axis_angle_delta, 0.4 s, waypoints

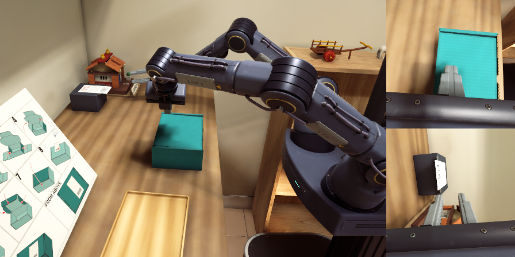R 737 -415 953, 98 11 -13, 13 1 99, 26. L 588 -75 974, -4 -57 -82, -100 8 0, 0. Base. Camera 567 791 1393, -6 -87 -49, -100 4 5

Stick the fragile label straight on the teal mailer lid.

right position: -0.2 0.9 -1.1; rotation: 0.50 0.13 0.86 4.2
left position: 0.0 0.0 0.0; gripper: 0.1
base: 0.0 0.0 0.0
